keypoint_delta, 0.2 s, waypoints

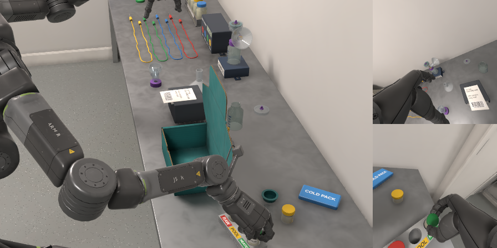R 174 949 917, 13 97 20, 83 1 -56, 26, tips 16 25 124, 23 66 126, 6 66 125, -10 43 56, -22 42 51. L -75 654 1599, 0 100 0, -85 0 -52, 96, tips 15 12 123, 24 -105 124, 6 -106 125, -10 -40 66, -21 -39 60. Base. Camera 1009, 0 57 82, 100 0 0

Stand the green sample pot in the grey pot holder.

R500506501512501491487501508t502517496i499491498m500493498r500499500l500500500 L500500500500500500500500500t500500500i500500500m500500500r500500500l500500500 B500500500
